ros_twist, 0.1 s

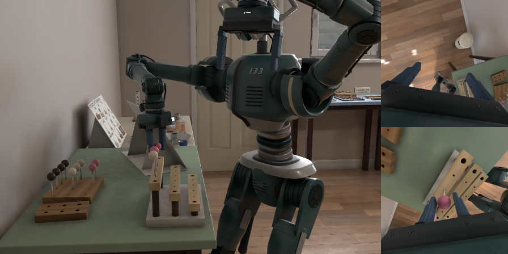R 363 -162 204, 0 5 -100, -99 -16 -1, 40. L 451 352 508, 20 8 -98, 42 -91 1, 110. Base. Camera 1102 1010 567, -59 -78 -21, -80 60 -2

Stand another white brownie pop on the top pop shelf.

right_twist: {linear: {x: -0.001, y: 0.000, z: 0.019}, angular: {x: 0.00, y: 0.00, z: 0.00}}
right_gripper: {position: 0.040}
left_twist: {linear: {x: 0.000, y: 0.000, z: 0.000}, angular: {x: 0.00, y: 0.00, z: 0.00}}
left_gripper: {position: 0.110}
cmd_vel: {linear: {x: 0.000, y: 0.000}, angular: {z: 0.00}}
